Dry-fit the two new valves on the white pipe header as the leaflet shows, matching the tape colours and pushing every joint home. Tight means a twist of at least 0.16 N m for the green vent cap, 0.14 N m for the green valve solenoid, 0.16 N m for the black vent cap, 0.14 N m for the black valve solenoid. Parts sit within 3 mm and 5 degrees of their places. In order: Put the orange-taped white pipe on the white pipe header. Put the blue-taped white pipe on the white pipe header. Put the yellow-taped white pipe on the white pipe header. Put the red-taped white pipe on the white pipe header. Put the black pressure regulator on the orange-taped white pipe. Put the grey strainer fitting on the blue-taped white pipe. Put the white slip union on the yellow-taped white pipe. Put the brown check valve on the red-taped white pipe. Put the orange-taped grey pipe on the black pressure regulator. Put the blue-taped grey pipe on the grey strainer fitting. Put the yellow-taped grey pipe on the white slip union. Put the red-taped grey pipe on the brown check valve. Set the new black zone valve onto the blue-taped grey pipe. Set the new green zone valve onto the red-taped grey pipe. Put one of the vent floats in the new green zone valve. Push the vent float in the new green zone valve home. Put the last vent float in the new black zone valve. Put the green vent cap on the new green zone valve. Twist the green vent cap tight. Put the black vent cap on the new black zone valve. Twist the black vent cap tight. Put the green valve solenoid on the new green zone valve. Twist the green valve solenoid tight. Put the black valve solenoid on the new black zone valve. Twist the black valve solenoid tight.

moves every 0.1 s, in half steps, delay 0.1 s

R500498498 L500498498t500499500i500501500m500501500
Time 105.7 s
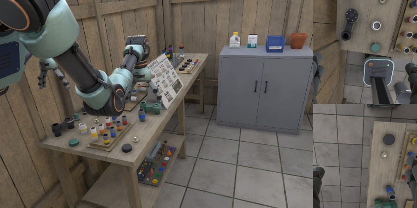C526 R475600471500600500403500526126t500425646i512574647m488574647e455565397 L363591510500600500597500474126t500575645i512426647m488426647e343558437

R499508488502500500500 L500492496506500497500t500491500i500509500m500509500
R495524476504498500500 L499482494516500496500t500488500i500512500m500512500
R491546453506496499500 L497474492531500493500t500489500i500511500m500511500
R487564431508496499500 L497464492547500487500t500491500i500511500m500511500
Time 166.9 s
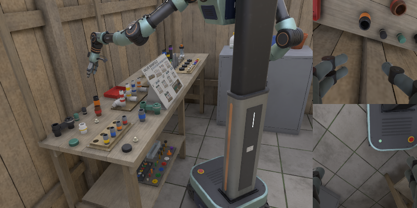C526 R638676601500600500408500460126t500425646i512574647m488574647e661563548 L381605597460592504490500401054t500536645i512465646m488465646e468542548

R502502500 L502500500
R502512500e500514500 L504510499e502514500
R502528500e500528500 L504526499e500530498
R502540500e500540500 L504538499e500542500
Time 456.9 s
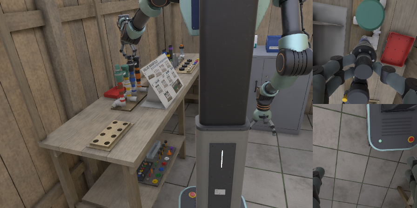C526 R619676503500600500401500510126t500425646i512574647m488574647e613563446 L441591632500600500401500517026t500521644i512477646m488479646e460543556

L504496495500380500500
L502496496500382500500t500501500m500499500
L502496496500382500500t500502500i500499500m500498500
L505498496500382500500t500502501
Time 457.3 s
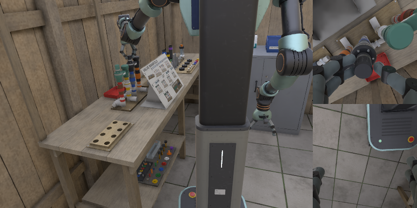C526 R619676504500600500401500510126t500425646i512574647m488574647e613563446 L441591632500600500423500436027t500522644i512477646m488478646e459543555

L505498496500382500500t500502501i500499501
L505498496500382500500
L503498498500380500500
L503498498500380500500
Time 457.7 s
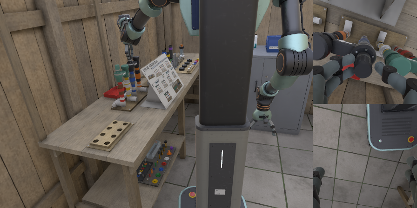C526 R619676504500600500401500510126t500425646i512574647m488574647e613563446 L442591632500600500498500400031t500524645i512476647m488476646e459543555

L504496499501380502500
L504496499501382502500
L503498500500382500500
L503498500500384500500
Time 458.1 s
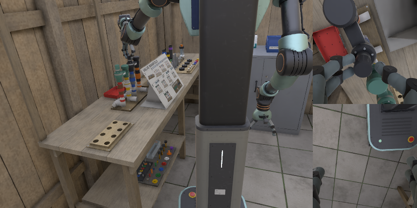C526 R619676504500600500401500510126t500425646i512574647m488574647e613563446 L442591632500600500576500435031t500525645i512476647m488476646e459544555

L503496500500378500500
L502496499500380500500
L502498499500382500500
L502498499501380502500
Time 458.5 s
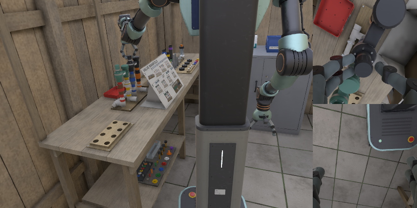C526 R619676504500600500401500510126t500425646i512574647m488574647e613563446 L442591632500600500599500514031t500525645i512476647m488476646e460543555

L502496499501380502500
L499496498500382500500
L499498498500382500500
L500498500500390500500
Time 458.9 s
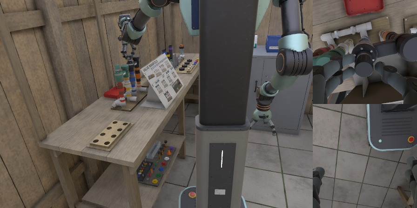C526 R619676503500600500401500510126t500425646i512574647m488574647e613563446 L442591632500600500553500585031t500525645i512476647m488476646e460543556

L502498499500430500500
L500496497500472500500
hold
hold
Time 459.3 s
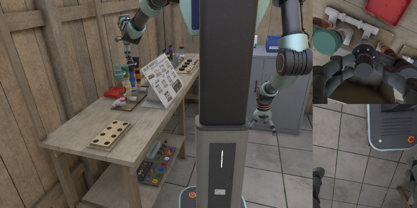C526 R619676504500600500401500510126t500425646i512574647m488574647e613563446 L442591633500600499503501600031t500525645i512476647m488476646e460543556

L503498498t500496500i500505499m500503500
L503498500500504500500t500495500m500504500
L503498500500508500500i500505500
L503496500501512502500t500495500i500504500m500504500
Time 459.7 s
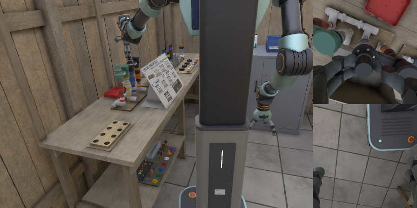C526 R619676503500600500401500510126t500425646i512574647m488574647e613563446 L442591633500600499504501600025t500521645i512480646m488479646e460542556

L503498498501530502500t500495500i500499500m500504500
L503498498500552500500t500501500
L505500496500580500500t500494498i500507498m500504499
L505502496500602500500t500481491i500517494m500514495
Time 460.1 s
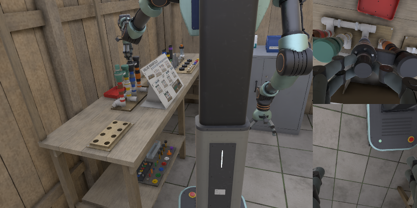C526 R619676503500600500401500510126t500425646i512574647m488574647e613563446 L442591633500600500532501595023t500520646i512479647m488481647e460543556

L505504496500616500500t500474487i500522492m500517493
L505504496500620500500t500474487i500522492m500517493
L504504495500618500500i500522491
L504504495502618499500t500473486i500525490m500520492
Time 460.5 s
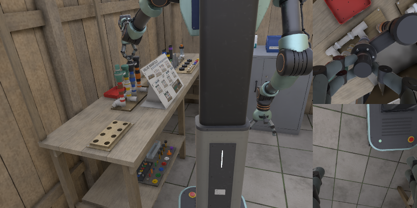C526 R619676503500600500401500510126t500425646i512574647m488574647e613563446 L442591632499600500591501541017t500516644i512481646m488483645e461543556

L502502496499618498500t500470483i500528488m500522490
L501502494499618498500t500469481i500529487m500523489
L502504496499620498500
L501502494500620500500t500469482
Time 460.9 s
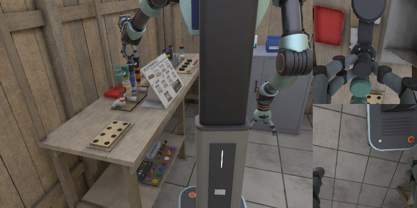C526 R619676503500600500401500510126t500425646i512574647m488574647e613563446 L442591632499600500591501458017t500516644i512481646m488484645e460544555

L501502494500618500500
L501502494499618498500
L501502494499618498500
L499502496499616498500
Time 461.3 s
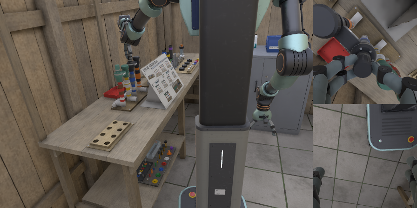C526 R619676503500600500401500510126t500425646i512574647m488574647e613563446 L442591631500600501527501404017t500516644i512481646m488484645e459544554

L499502496497618500500
L498502497498620501500
L498502497500616500500
L498502497500618500500
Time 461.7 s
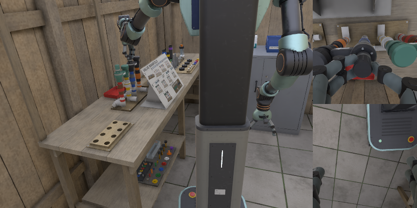C526 R619676504500600500401500510126t500425646i512574647m488574647e613563446 L441591632500600501445501416017t500516644i512481646m488484645e459544554

L498502497498618501500
L499502498498616501500
L500502497498616501500
L502502499498616501500
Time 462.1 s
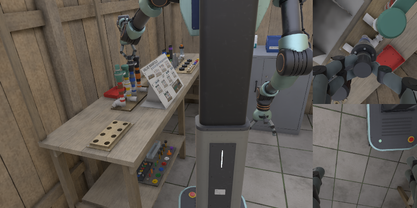C526 R619676503500600500401500510126t500425646i512574647m488574647e613563446 L441591632501600501401501486017t500516644i512481646m488484645e459543555

L502502499498620501500
L502502499498610501500
L500502497500570500500
L500502497500528500500
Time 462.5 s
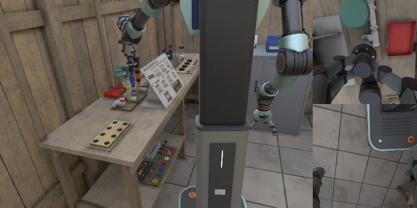C526 R619676503500600500401500510126t500425646i512574647m488574647e613563446 L441592633500600500421500561017t500516644i512481646m488484645e460542556

L499502496
hold
Lt500476488i500523491m500517493
L502498496t500491497i500508498m500506498
L502496496t500501500i500499500m500499500
L500494497t500502500i500498500m500498500
L500490497t500503500i500497500m500497500
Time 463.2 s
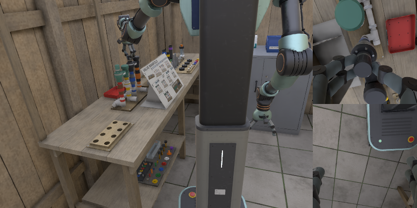C526 R619676504500600500401500510126t500425646i512574647m488574647e613563446 L441591633500600500424501565019t500518645i512480646m488483645e460542556

L500478497t500503500i500496500m500496500
L502458496t500514500i500488500m500486500
L502426493504500502500t500521500i500481500m500477500
L504400489511500504500t500521501i500482500m500479501
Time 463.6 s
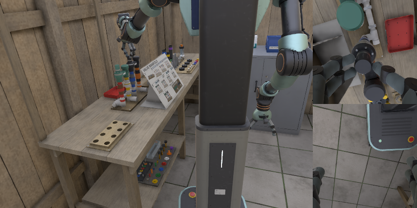C526 R619676504500600500401500510126t500425646i512574647m488574647e613563446 L441587633500600500424500565030t500523645i512475647m488478646e459541557

L505386476516500508500i500488500
L507390462520500510500
L510396447521500511500
L513412438519500508500
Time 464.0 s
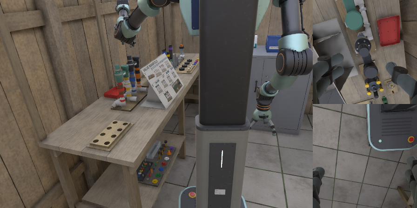C526 R619676504500600500401500510126t500425646i512574647m488574647e613563446 L441565629495599511424489564068t500543646i512458647m488458647e451540550

L512446443514500505500
L508482461507500502500
L505500481503500500500
L504500495
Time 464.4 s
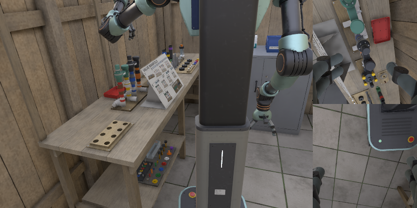C526 R619676503500600500401500510126t500425646i512574647m488574647e613563446 L443554618490597521425478563070t500544646i512457647m488457647e437534537

hold
hold
hold
hold
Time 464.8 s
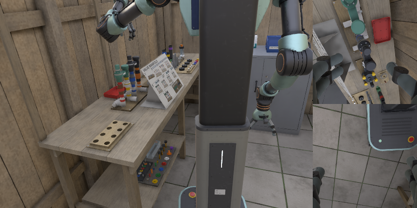C526 R619676504500600500401500510126t500425646i512574647m488574647e613563446 L443554618490597522425478563070t500544646i512457647m488457647e436533536

hold
hold
hold
hold
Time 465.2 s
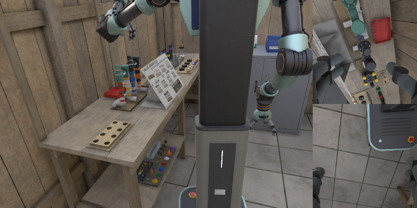C526 R619676503500600500401500510126t500425646i512574647m488574647e613563446 L443554618490597522425478563070t500544646i512457647m488457647e436533536

hold
hold
hold
hold
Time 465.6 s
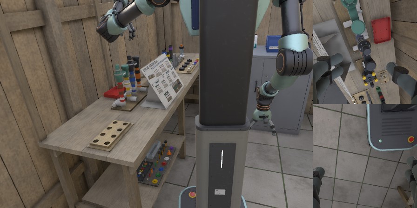C526 R619676504500600500401500510126t500425646i512574647m488574647e613563446 L443554618490597522425478563070t500544646i512457647m488457647e436533536

hold
hold
hold
hold
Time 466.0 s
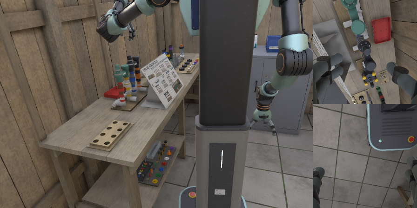C526 R619676503500600500401500510126t500425646i512574647m488574647e613563446 L443554618490597522425478563070t500544646i512457647m488457647e436533536

done
